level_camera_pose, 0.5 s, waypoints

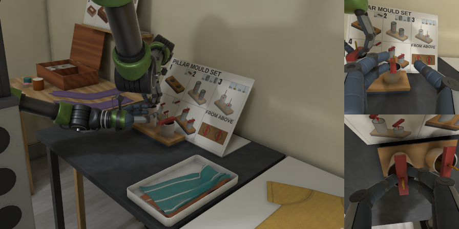R -68 466 1234, 4 100 -4, 69 -5 -72, 13, tips 0 -14 143, 12 16 145, -12 16 146. L -60 448 1084, 80 1 60, 60 -3 -80, 42, tips 0 30 146, 12 -29 147, -12 -29 147. Base. Camera 1394, 2 39 92, 100 -5 0
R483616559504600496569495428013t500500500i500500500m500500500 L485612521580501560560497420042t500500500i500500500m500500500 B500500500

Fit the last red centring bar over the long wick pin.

R483610559503600496569496428019t500497500i500503500m500503500 L476595513580500560560497420069t500513500i500487500m500486500
